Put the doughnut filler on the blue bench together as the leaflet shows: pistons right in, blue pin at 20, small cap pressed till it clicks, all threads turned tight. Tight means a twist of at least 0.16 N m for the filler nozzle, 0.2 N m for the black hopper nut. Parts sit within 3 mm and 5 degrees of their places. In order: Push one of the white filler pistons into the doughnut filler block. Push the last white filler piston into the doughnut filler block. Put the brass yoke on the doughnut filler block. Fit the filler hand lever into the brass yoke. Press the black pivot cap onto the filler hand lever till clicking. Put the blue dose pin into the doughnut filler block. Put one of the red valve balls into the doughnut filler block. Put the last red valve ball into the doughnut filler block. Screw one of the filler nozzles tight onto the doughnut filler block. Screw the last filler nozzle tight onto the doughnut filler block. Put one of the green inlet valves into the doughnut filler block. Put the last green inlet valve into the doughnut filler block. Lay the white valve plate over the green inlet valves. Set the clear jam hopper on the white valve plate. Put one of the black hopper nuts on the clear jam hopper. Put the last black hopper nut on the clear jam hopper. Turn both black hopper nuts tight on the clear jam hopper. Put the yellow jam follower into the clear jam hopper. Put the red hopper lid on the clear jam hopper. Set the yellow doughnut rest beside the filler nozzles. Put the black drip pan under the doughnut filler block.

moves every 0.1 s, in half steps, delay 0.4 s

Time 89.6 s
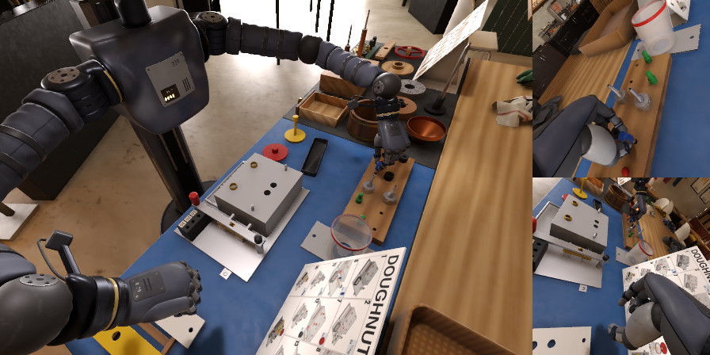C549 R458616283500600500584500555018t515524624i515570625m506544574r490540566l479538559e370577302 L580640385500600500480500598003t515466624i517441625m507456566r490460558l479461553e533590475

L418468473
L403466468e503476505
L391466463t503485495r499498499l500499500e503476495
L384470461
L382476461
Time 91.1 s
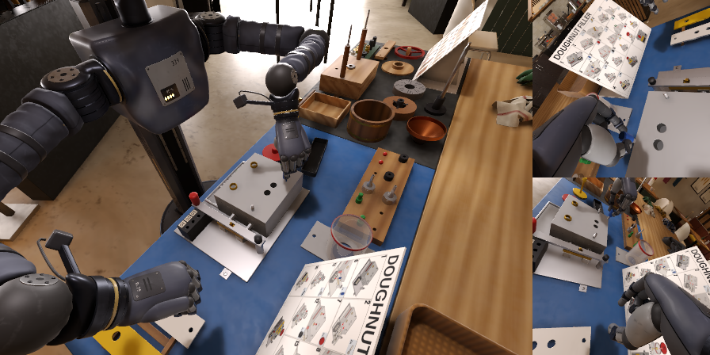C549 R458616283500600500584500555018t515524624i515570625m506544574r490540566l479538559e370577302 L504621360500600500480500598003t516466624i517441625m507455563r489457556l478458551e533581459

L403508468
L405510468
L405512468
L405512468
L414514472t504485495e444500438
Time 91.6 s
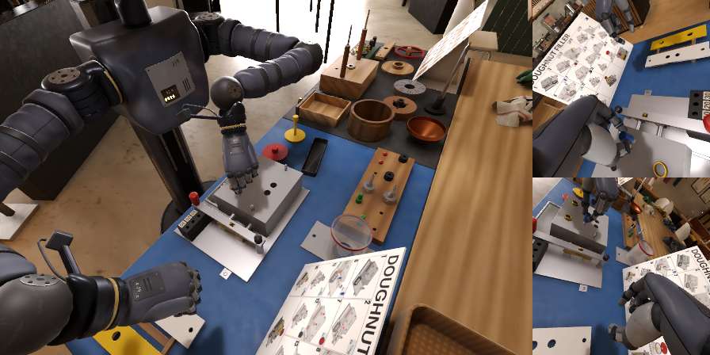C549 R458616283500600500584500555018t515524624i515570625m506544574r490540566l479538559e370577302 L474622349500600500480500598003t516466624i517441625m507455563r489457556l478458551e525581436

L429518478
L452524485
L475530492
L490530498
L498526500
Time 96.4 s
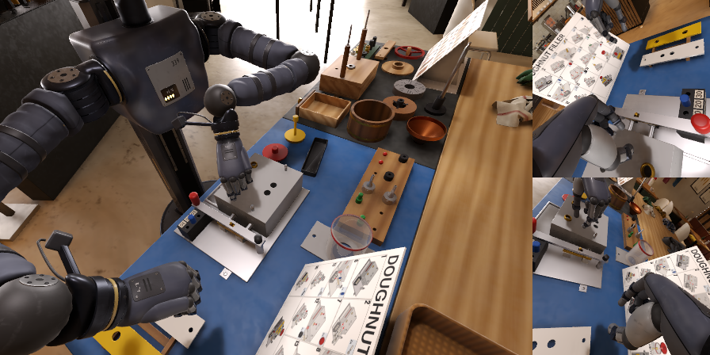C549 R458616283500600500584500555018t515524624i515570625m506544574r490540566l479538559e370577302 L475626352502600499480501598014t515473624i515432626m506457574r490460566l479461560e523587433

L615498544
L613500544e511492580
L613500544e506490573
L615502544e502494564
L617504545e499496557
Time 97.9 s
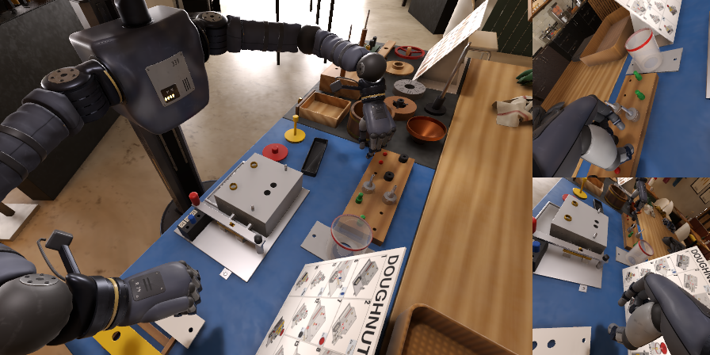C549 R458616283500600500584500555018t515524624i515570625m506544574r490540566l479538559e370577302 L570629389500600500480500598014t515473624i515432626m506457574r490460566l479461560e533586484

L515538505
L506534501
L500520500
L498506500
hold
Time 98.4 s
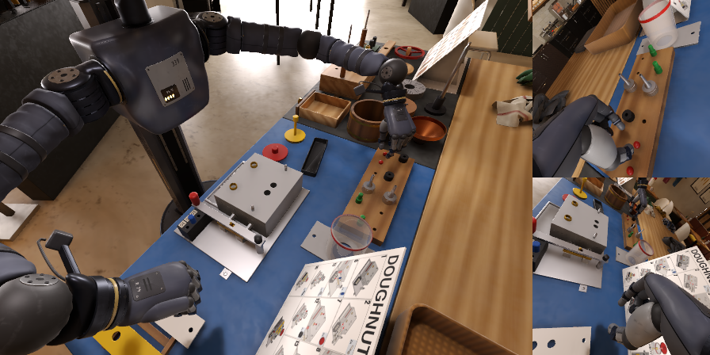C549 R458616283500600500584500555018t515524624i515570625m506544574r490540566l479538559e370577302 L586638395500600500480500598014t515473624i515432626m506457574r490460566l479461560e533588480

hold
L502510502
L503520505
L501524504
L502524502
L500520500
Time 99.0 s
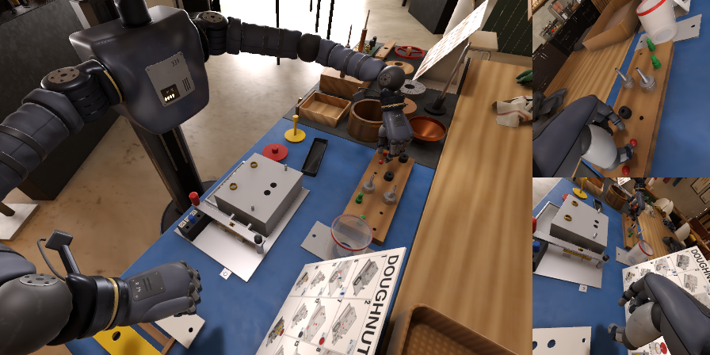C549 R458616283500600500584500555018t515524624i515570625m506544574r490540566l479538559e370577302 L586641395500600500480500598014t515473624i515432626m506457574r490460566l479461560e533591479

L500514500
L500508502
Lt500497500i500505500
L500500500t500492500i501509500
L500502500t500496500i500505499m500500499r500500499l500499499
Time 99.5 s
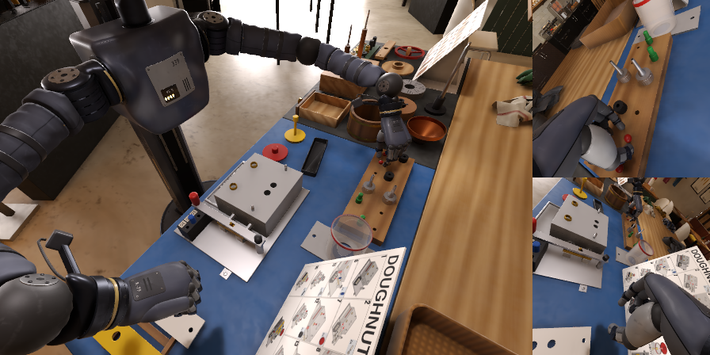C549 R458616283500600500584500555018t515524624i515570625m506544574r490540566l479538559e370577302 L586647396500600500480500598014t515473624i515432626m506457574r490460566l479461560e532593479

Lt500499500i500504499m500499500r501500500l500499500
Lt500497500i500504500
Lm500500501
Lt500496500i500501500r499500500
Lt500499499i500503499
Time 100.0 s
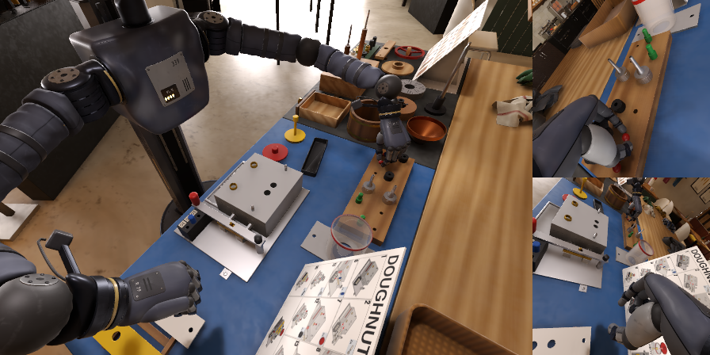C549 R458616283500600500584500555018t515524624i515570625m506544574r490540566l479538559e370577302 L586649396500600500480500598005t515468624i516439625m506457574r490460566l479461559e532594479

Lt500495498i501507497m500500498r500500498l500500499
L500498500t501491497i502511496m500500497r500500497l500500497
L500494500t501489497i502511496m500500497r500500497
L500484500m500500497r500500497l501499497
L498474500i501509497m500500497r500500497
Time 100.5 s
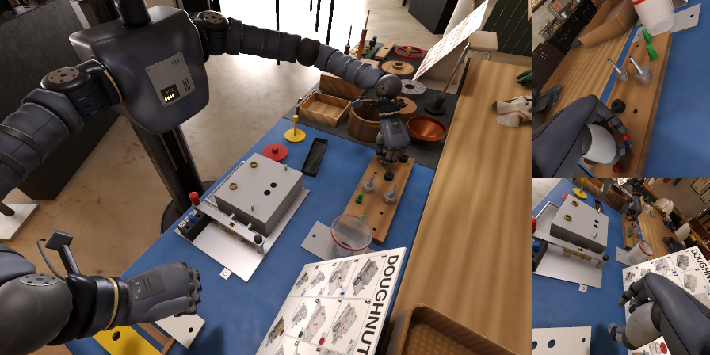C549 R458616283500600500584500555018t515524624i515570625m506544574r490540566l479538559e370577302 L586649396500600500480500598003t515466624i516441626m506456575r490460566l479460560e532594479

L488468499m500500497r500500497l501499498
L472468498502502500500m500500497r500500497l500500498
L448470494502504502500e500484529
L426474492500506502500m500500497r500499497l500500498e497486538
L404476489500506500500e497486540
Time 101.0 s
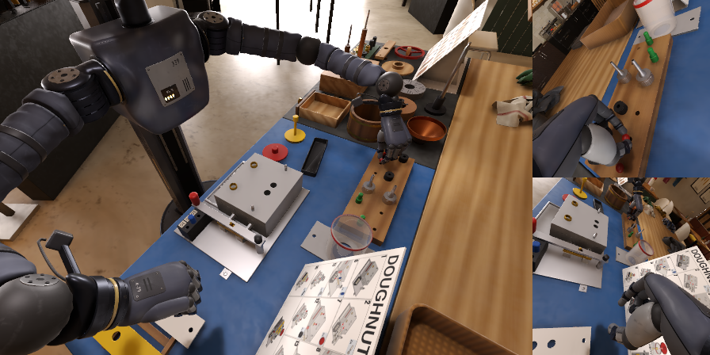C549 R458616283500600500584500555018t515524624i515570625m506544574r490540566l479538559e370577302 L586645396500600500480500598001t515466624i516443625m506456570r490460562l479460556e532593479

L388476487500508500500m500500497l500499498e495486540
L380474487500510500500
L374474486500510502500m500499497r500499499
L372476486500510502500
L374476484500510502500
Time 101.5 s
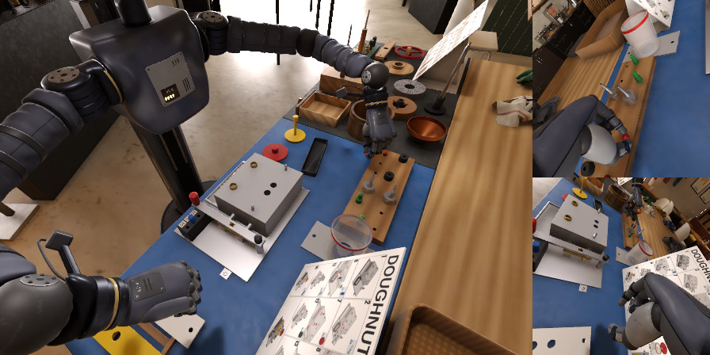C549 R458616283500600500584500555018t515524624i515570625m506544574r490540566l479538559e370577302 L570638394500600500484500599001t515465624i516443625m506456566r490459558l479459553e532589488

L374476484500510502500r499499499
L374478486502510502500e507490479
L382478486502510500500
L390480486500508500500
L394482486500508502500
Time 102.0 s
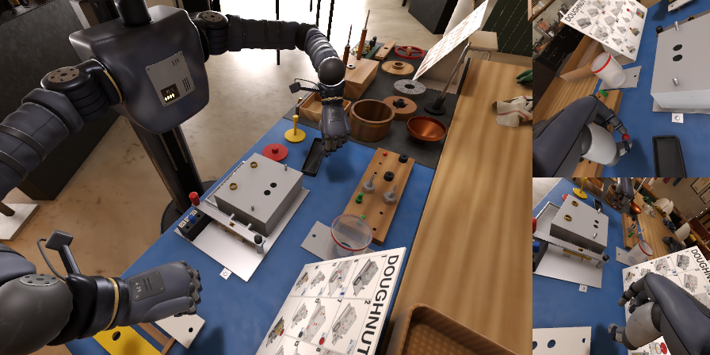C549 R458616283500600500584500555018t515524624i515570625m506544574r490540566l479538559e370577302 L535631390501600500493500600002t515465624i516443625m506455563r490458556l478458551e531587493

L398484489500508502500
L408488490500506500500
L422492491500504500500
L444504494500504502500
L466518496502504502500
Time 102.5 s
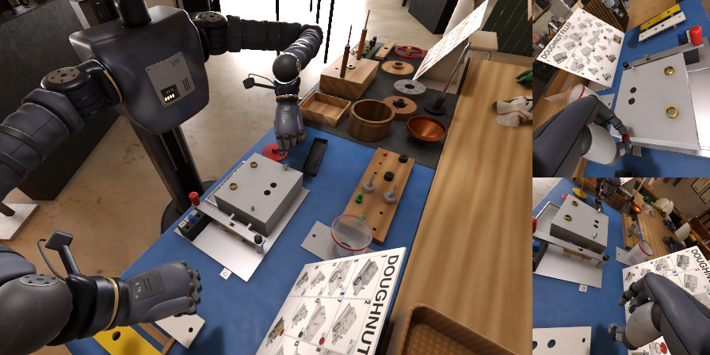C549 R458616283500600500584500555018t515524624i515570625m506544574r490540566l479538559e370577302 L503625386500600500501500600002t515465624i516443625m506455562r490458556l478458551e533586484

L484526498
L496528501
L500518500
hold
hold
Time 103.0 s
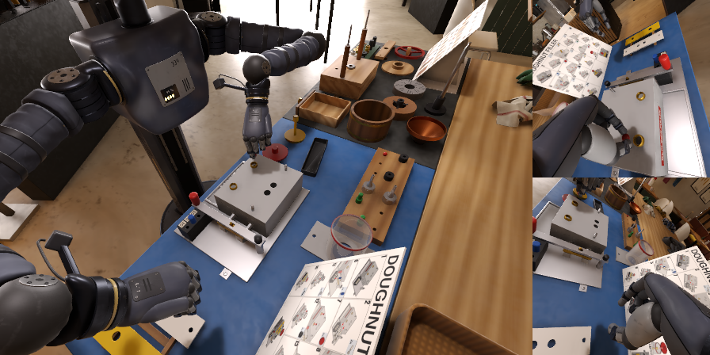C549 R458616283500600500584500555018t515524624i515570625m506544574r490540566l479538559e370577302 L484625383500600500506500600002t515465624i516443625m506455562r490458556l478458551e534588472

L502502500498500498500
L502506498
L500510500
L500512500
L500514500
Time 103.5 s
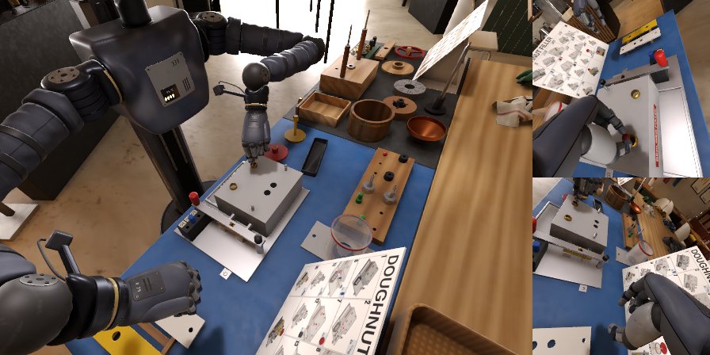C549 R458616283500600500584500555018t515524624i515570625m506544574r490540566l479538559e370577302 L484629383500600500506500600002t515465624i516443625m506455562r490458556l478458551e533590472

L500514500
hold
hold
hold
Lt501495499i501505499
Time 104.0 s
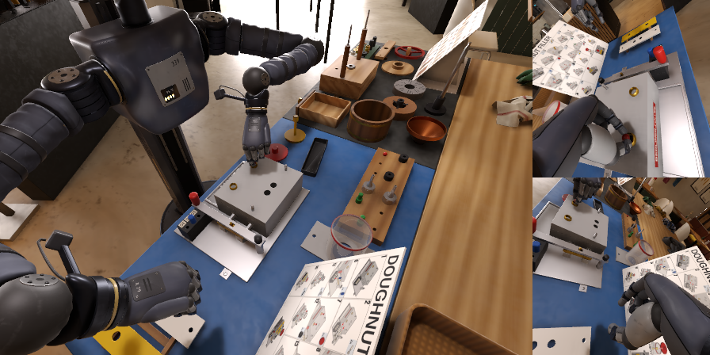C549 R458616283500600500584500555018t515524624i515570625m506544574r490540566l479538559e370577302 L484632383500600500506500600002t515465624i516443625m506455562r490458556l478458551e533592473

L500498500t500499500i500501500
Lt500502500i500499500
L500498500t500503500i500497500
Lt500504500i499496500
Lt500504500i499495500m500500502r500501502l500501501
Li499496500m500503504r501503503l500500503
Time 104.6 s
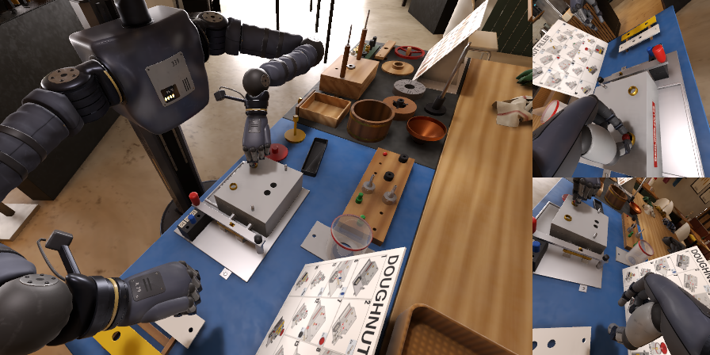C549 R458616283500600500584500555018t515524624i515570625m506544574r490540566l479538559e370577302 L484632383500600500506500600003t515466624i516442625m506455562r490458556l478458551e533592473

L500496502t500502500i500496500m500501505r500501506l501502505
L500484502t500502500i500497500m500501508r500501504l500501503
L500472500t500502500l501502503e505478497
L504466501i500499500m500500505r500500502l501501503
L514464503500498498500r500500502
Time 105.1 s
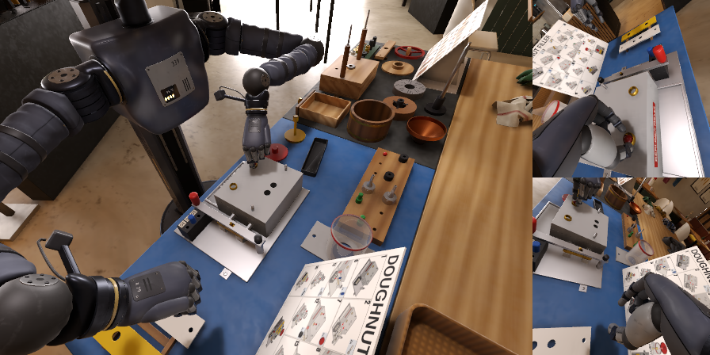C549 R458616283500600500584500555018t515524624i515570625m506544574r490540566l479538559e370577302 L484632383500600500506500600010t515471624i515436625m506456565r490459558l478459553e533592473

L535476508m500500502r500500502
L557492511500496500500r500500502l500500501
L577502515500496502500r500500502l500500501
L590504518500494502500
L596506520500494500500
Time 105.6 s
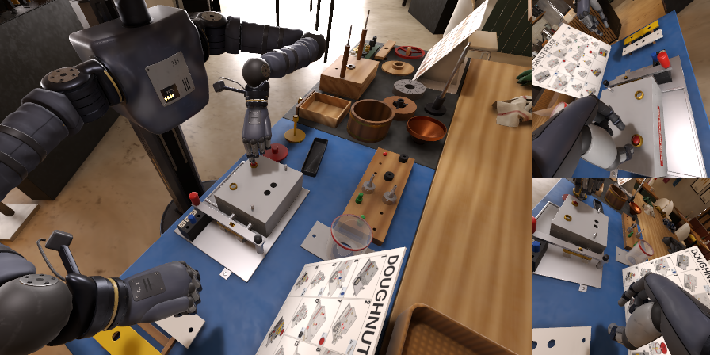C549 R458616283500600500584500555018t515524624i515570625m506544574r490540566l479538559e370577302 L485625383501600500505500600014t515473624i515433625m507457573r490460563l479461558e534587473

L596506520500494500500
L604508519500492500500
L616510522500492500500
L622512523500492500500e493492531
L622512523500490500500
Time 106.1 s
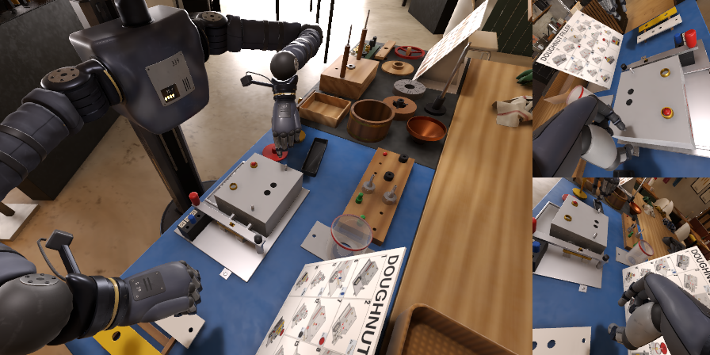C549 R458616283500600500584500555018t515524624i515570625m506544574r490540566l479538559e370577302 L507625388500600500501500600014t515473624i515433625m507457574r490460566l479461559e533585488

L623510526500490498500
L624512524500492498500
L624514524500492500500
L622514523500492500500
L618514522500492498500
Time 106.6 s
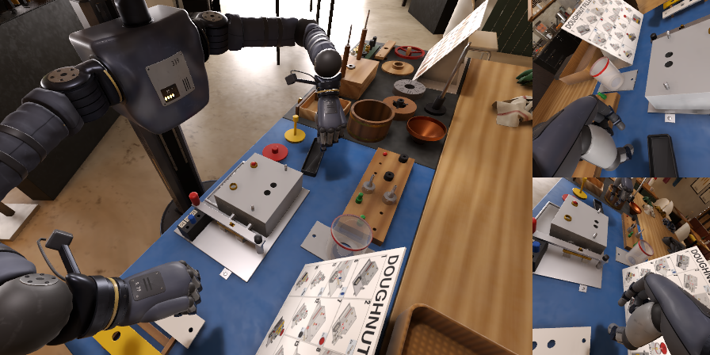C549 R458616283500600500584500555018t515524624i515570625m506544574r490540566l479538559e370577302 L539627394500600500493500600014t515473624i515433625m507457574r490460566l479461559e531584497

L612512521500492498500
L596514520500492498500
L578514516500494498500
L557522511500496498500e506500466
L536528506
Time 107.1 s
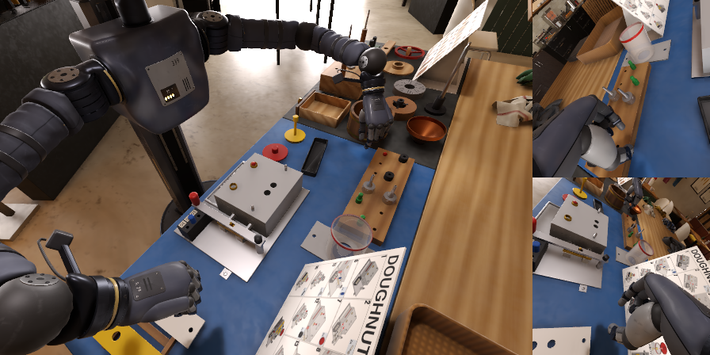C549 R458616283500600500584500555018t515524624i515570625m506544574r490540566l479538559e370577302 L573631401500600500485500599014t515473624i515433625m507457574r490460566l479461559e531586493

L518532504500498498500
L504532501
L500520500
hold
hold
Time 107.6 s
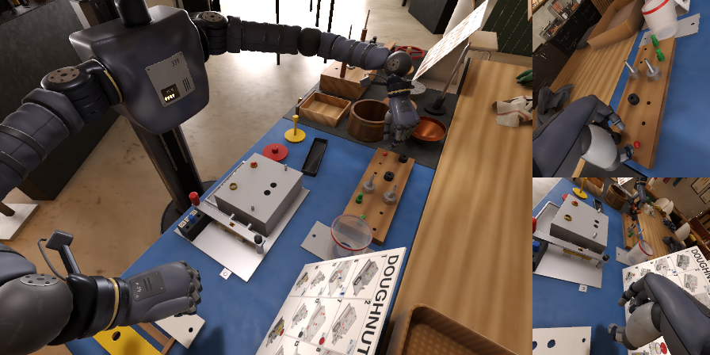C549 R458616283500600500584500555018t515524624i515570625m506544574r490540566l479538559e370577302 L592637404500600500481500598014t515473624i515433625m507457574r490460566l479461559e533588483

hold
hold
L500510502
L498520502
L498524502498498502500
L500524502
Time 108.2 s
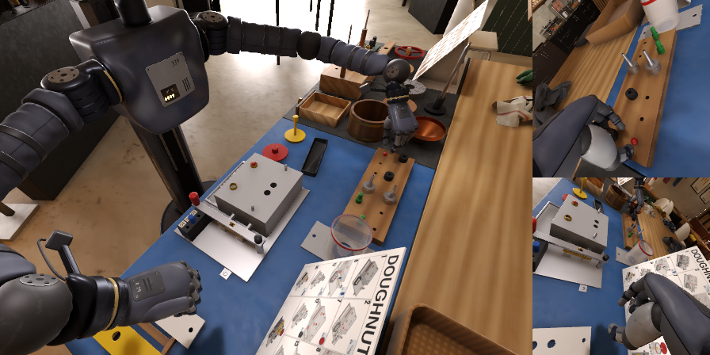C549 R458616283500600500584500555018t515524624i515570625m506544574r490540566l479538559e370577302 L593641405500600500480500598014t515473624i515433625m507457574r490460566l479461559e533590482

L500522502500500500500
L498516500
L500508500
Lt500496500i500504500
Lt500492500i500509500
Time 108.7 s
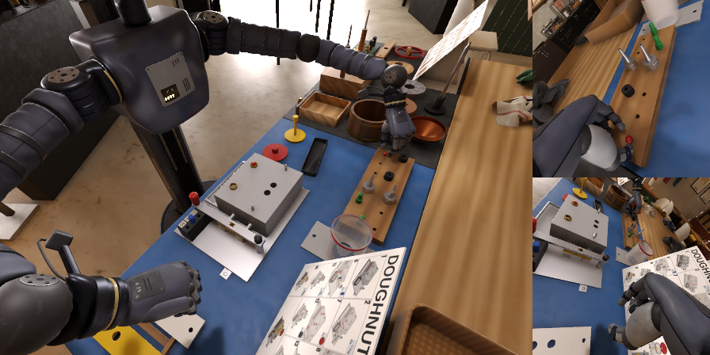C549 R458616283500600500584500555018t515524624i515570625m506544574r490540566l479538559e370577302 L593646405500600499479501598014t515473624i515433625m507457574r490460566l479461559e532592482

L500502502t500496499i500505499m500499499
Lt500499500i500503500m500499500
Lt500497500i500504500
L500500500t500498501
Lt500496500
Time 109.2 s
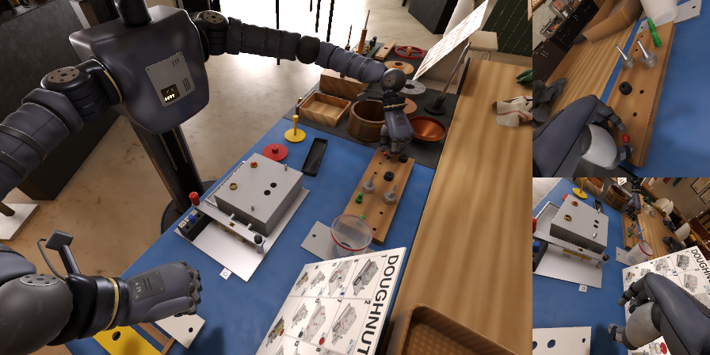C549 R458616283500600500584500555018t515524624i515570625m506544574r490540566l479538559e370577302 L592648405500600500480500598008t515470624i515437626m507457574r490460566l479461559e532593482

Lt500498499i500503499
Lt501494498i501507498m500500499r500500499l500500499
L500500500t501490497i502511496m500500497r500500497l501500497
L500496500t501490497i502512496
L500484500t501489497m500500497r500500497l501499497
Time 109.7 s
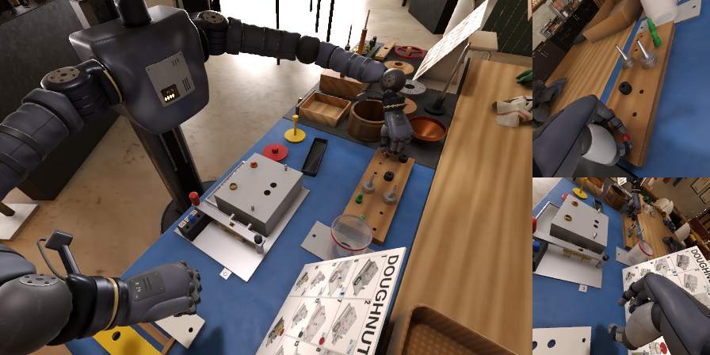C549 R458616283500600500584500555018t515524624i515570625m506544574r490540566l479538559e370577302 L592648405500600500480500598003t515467625i516441626m507456574r490460566l479461559e532593482

L498472500m500500497r500500497l501500497
L488464497m500500497l500500498
L475456492500498500500m500500497r500500497l500500498
L456452484500496500500
L435454477500496500500m500500497r500499497l500499498e498476536
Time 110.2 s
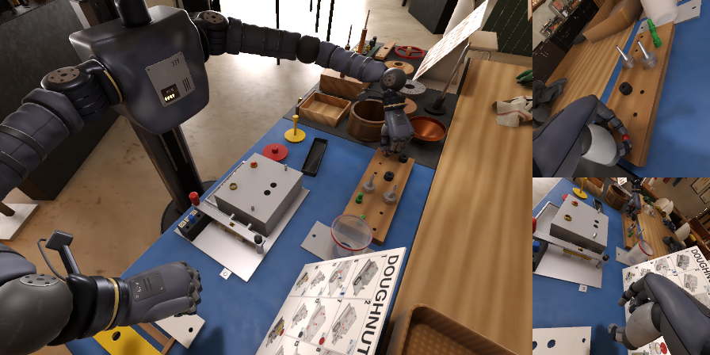C549 R458616283500600500584500555018t515524624i515570625m506544574r490540566l479538559e370577302 L592647405500600500480500598002t515466624i516443625m507456571r490460562l479461556e532593482

L414450470500496500500e498470536
L401446467500494502500m500500497l500499498
L393452464500494502500
L388458462500494502500m500499498r500499499l500499499
L386468462502492502500
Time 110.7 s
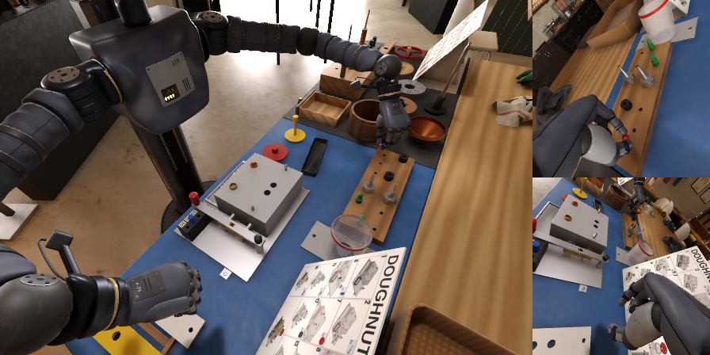C549 R458616283500600500584500555018t515524624i515570625m506544574r490540566l479538559e370577302 L583636402500600500478500597001t515466624i516443625m507456567r490460558l479460553e532588489

L384476460502492500500
L380484459500494500500r499498500
L380490459500492502500e509490461
L380496459500492502500
L380498459500494500500
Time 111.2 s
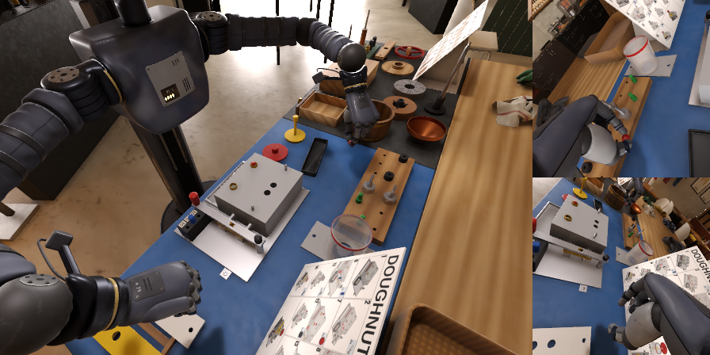C549 R458616283500600500584500555018t515524624i515570625m506544574r490540566l479538559e370577302 L553623392500600500471500596002t515466624i516443625m507455563r490459556l478459551e532582493

L380500459502494502500
L382500459502492502500
L382500459500492500500
L382500459500494500500
L386500462500494500500e478498388
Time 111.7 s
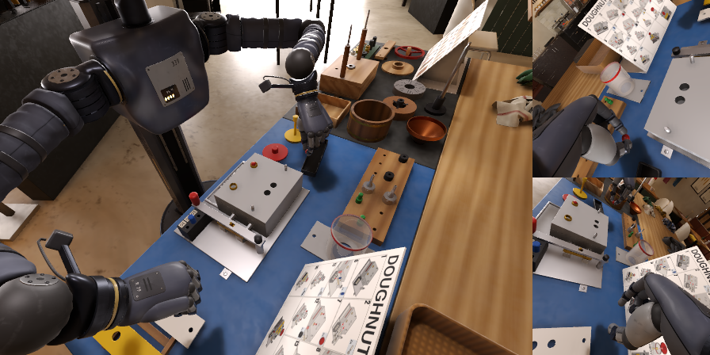C549 R458616283500600500584500555018t515524624i515570625m506544574r490540566l479538559e370577302 L520621380501600500465501594002t515466624i516443625m507455563r490457556l478459551e534581481

L395502464500494500500e467494390
L411504470500496500500e466496406
L428508475500496500500
L453518483
L473528492
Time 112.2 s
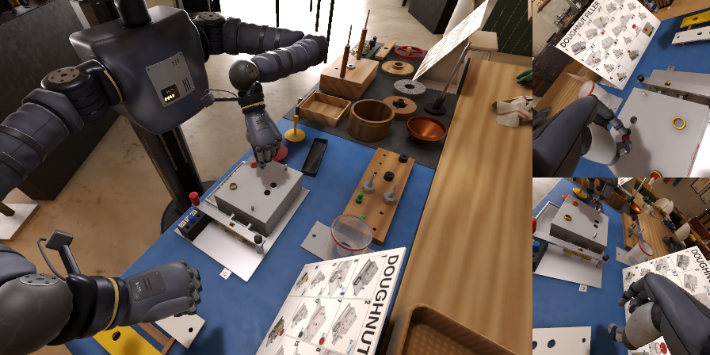C549 R458616283500600500584500555018t515524624i515570625m506544574r490540566l479538559e370577302 L487621369500600500459500591002t515466624i516443625m507455563r490457556l478459551e531582452

L490532498
L498528500
L500516500
hold
hold
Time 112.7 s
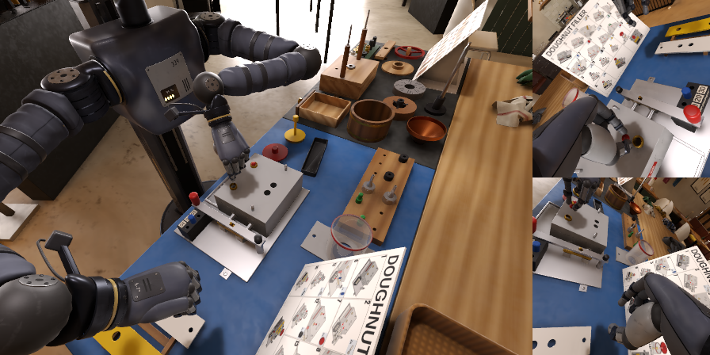C549 R457616283500600500584500555018t515524624i515570625m506544574r490540566l479538559e370577302 L470625363500600500456500590002t515466624i516443625m507455563r490457556l478459551e524584434

L502502500
L502506498500498502500
L502510498
L500512498500500500500
L500514500
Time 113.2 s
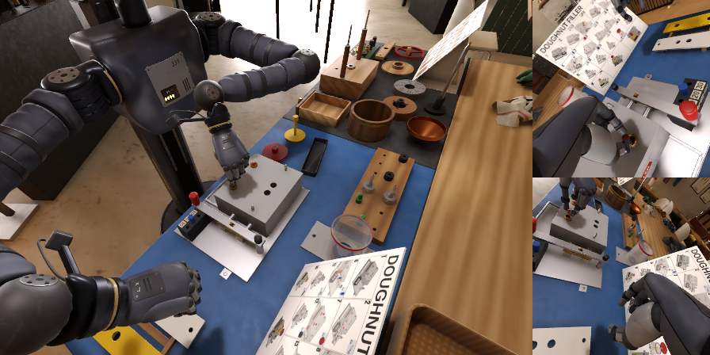C549 R458616283500600500584500555018t515524624i515570625m506544574r490540566l479538559e370577302 L470629363500600500456500590002t515466624i516443625m507455563r490457556l478459551e524586434

L500512502
hold
L500502500
hold
Lt502489497i502510497r500500499
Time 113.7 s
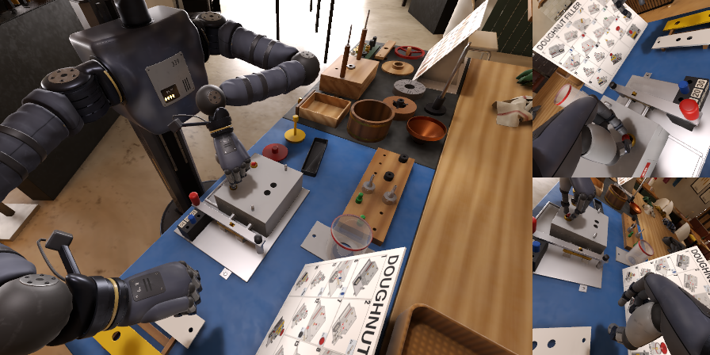C549 R458616283500600500584500555018t515524624i515570625m506544574r490540566l479538559e370577302 L470632362500600500455500590002t515466624i516443625m507455563r490457556l478459551e523588434

Lt501491498i501507498
Lt500497499i500503499r500500499
L500498500t500501500i500500499r500500501
Lt500503500i500498500
L500498500t500503500i500497500
Lt500504500i499496500
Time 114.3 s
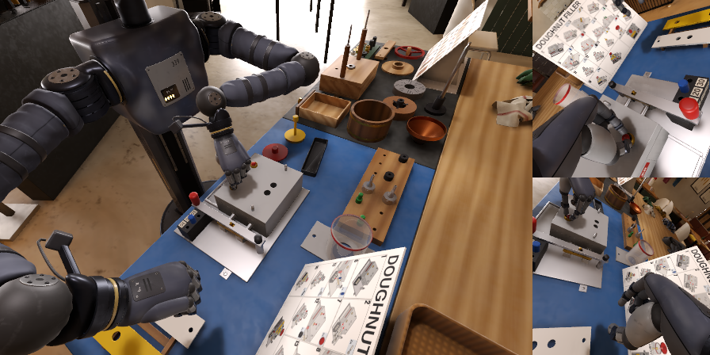C549 R458616283500600500584500555018t515524624i515570625m506544574r490540566l479538559e370577302 L470632362500600500455500590002t515465624i516443626m507455563r490457556l478459551e523589435

Lt500504500i499494500m500502503r500502503l500501504
Lm500501504r500501503l500501503
L500498502m499501507r500503504l501502506
L500488502m499500504r500502504l500500503
L500478500l500500503
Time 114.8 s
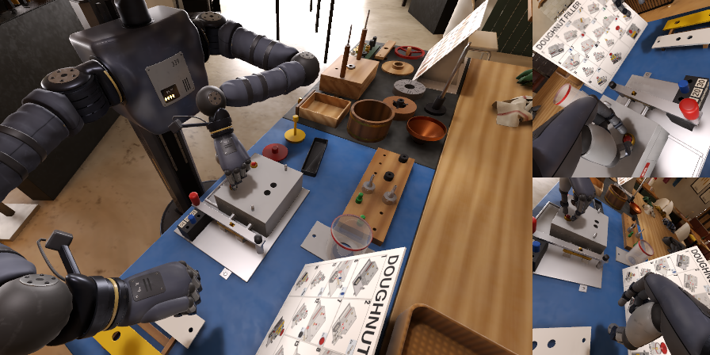C549 R458616283500600500584500555018t515524624i515570625m506544574r490540566l479538559e370577302 L470632362500600500455500590007t515469624i516440625m507455563r490457557l478459551e523589435

L500478500m500500502r500500502
L500480500r500500502l501501502
L500488500m500500502r500500502l501501502
L500496500m500500502
Lm500500502r500499501
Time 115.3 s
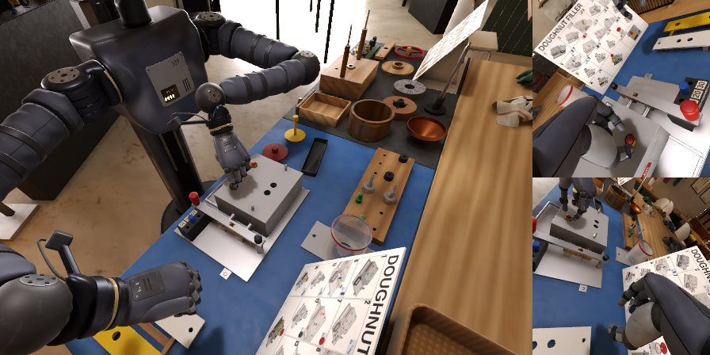C549 R458616283500600500584500555018t515524624i515570625m506544574r490540566l479538559e370577302 L470630362500600500455500590012t515472624i515434626m506456569r490461563l478460557e523588434

Lm500500502r500499501
Lm500500502
Lt500504501i500494501m500499505r500500501
Lt500516502i501483502m499495523r500501514l501501504
Lt500529501i501470500m497472544r498489539l501499526
Lt501531499i505470498m496448544r495456552l497476546
Lt500524496i505481497m499450525r496434537l491442538
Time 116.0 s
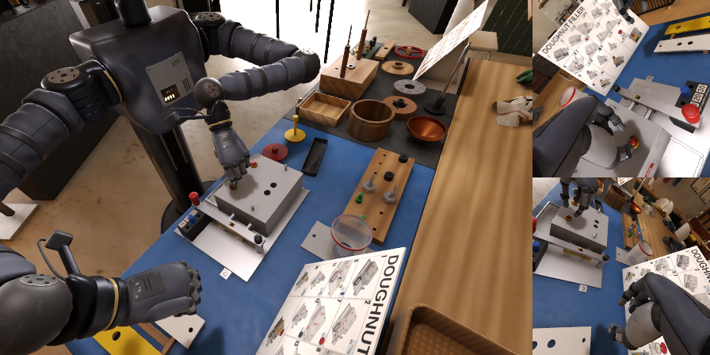C549 R458616283500600500584500555018t515524624i515570625m506544574r490540566l479538559e370577302 L470627362500600500455500590012t515472624i515434626m506457574r490460566l479461560e524586434

Lt500513497i504490498m501465506r499452514l493442516
Lm501484500r502475500l496462496
Lr502491499l500485494
Ll500493496
L504500501t500496501i500508501m500503499r500504499l501502501
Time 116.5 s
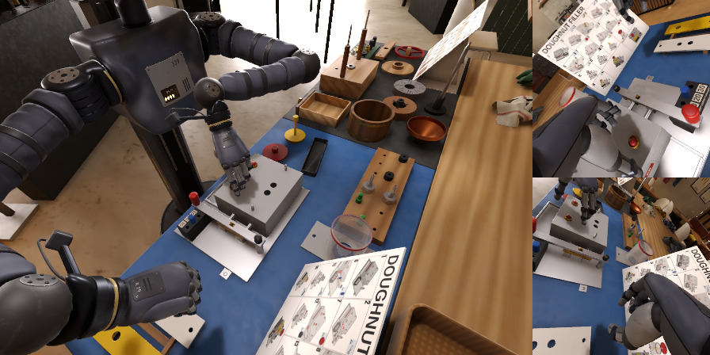C549 R458616283500600500584500555018t515524624i515570625m506544574r490540566l479538559e370577302 L470627362500600500455500590088t515507625i519398625m503410626r486420622l475436608e524586434

L518500500t500489501i500516501m500511499r500511500l501510505
L535498500500498500500t500485501i500514501m500511500r500511500l500511505
L556498498500496500500t500487500i500512500m500512500r500512500l500511504e519490535
L575498496500496500500t500488500i500512500m500512500r500511500l500511502e522488546
L593498496500494500500t500487500i500511500m500512500r500511500l500510500e523494554
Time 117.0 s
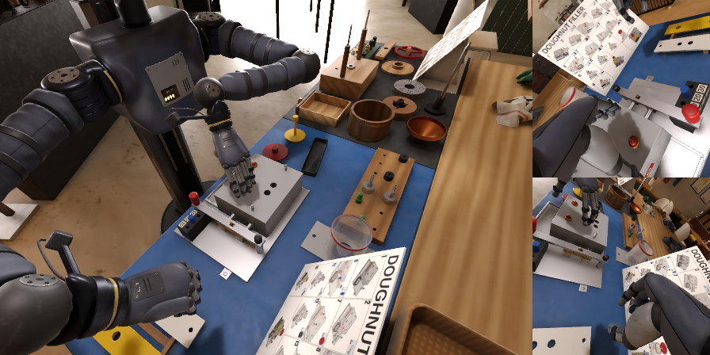C549 R458616283500600500584500555018t515524624i515570625m506544574r490540566l479538559e370577302 L470627362500600500455500590096t515511623i521397625m504395626r488395622l472399604e524586434

L608498496500492500500t500494500i500505500m500511500r500511500l500503499e522496558
L618498496500492500500t500496500i500503500m500505500r500505500l500502500e520494558
L622498495498492500500t500497500m500504500r500504500e515490551
L624498495498492500500t500499500m500501500l500502500
L626496496500490500500t500495500i500504500m500502500
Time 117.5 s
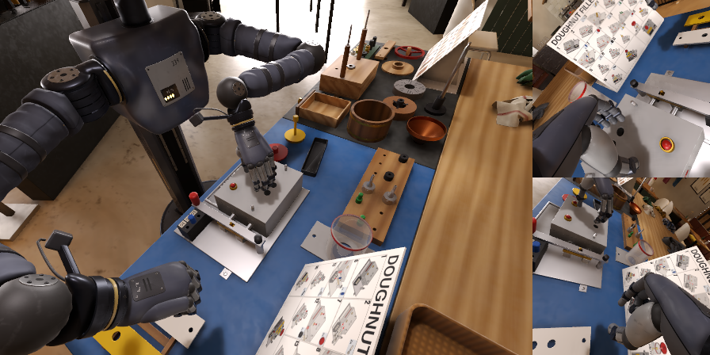C549 R458616283500600500584500555018t515524624i515570625m506544574r490540566l479538559e370577302 L488627361500600500452500588058t515490624i521420625m504415625r488415622l473418610e529584445

L628498494500490500500t500499500i500501500
L631498493498490498500t500494500i500502500m500502500
L630498495498490498500t500501500i500498500m500501500
L630498495500490500500t500501500m500499500e499492494
L626500496500490500500m500499500e498490483
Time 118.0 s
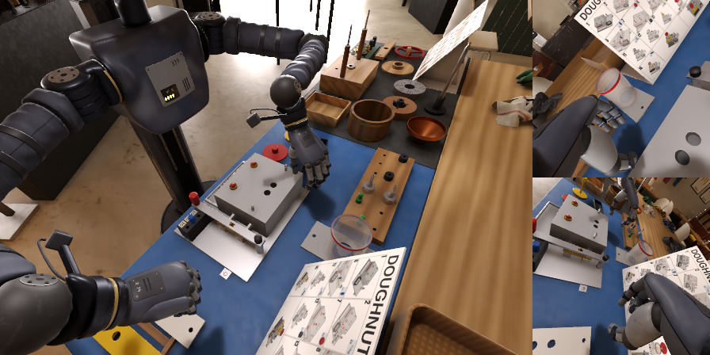C549 R458616283500600500584500555018t515524624i515570625m506544574r490540566l479538559e370577302 L518626360499600500446499584048t515485624i521423626m504422625r488422622l473420609e533583458

L620500494498492498500
L606502493498494498500
L587508495500494498500
L561516495
L538526496498496498500
